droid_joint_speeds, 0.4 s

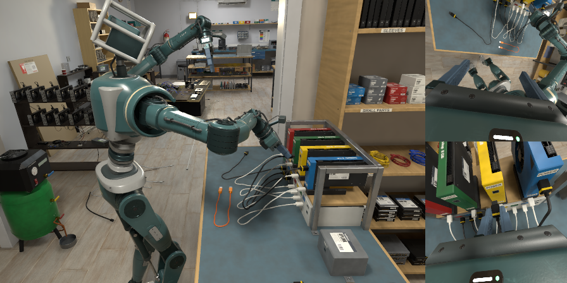R joints 80 78 -89 115 41 -71 82, 500 -444 1033, 58 -38 -72, -57 -82 -2, 17. L joints 115 19 -75 70 -55 99 -153, 453 10 1330, -9 -43 -90, -59 -71 40, 110. Torso joints 461. Base. Camera -287 -1109 1514, 51 77 -39, 83 -56 -3

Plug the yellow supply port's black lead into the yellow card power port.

[0.01, 0.00, 0.02, -0.08, 0.05, 0.04, -0.05, 1.00, 0.00, 0.00, 0.00, 0.00, 0.00, 0.00, 0.00, 0.00, 0.000, 0.000, 0.000, 0.000]
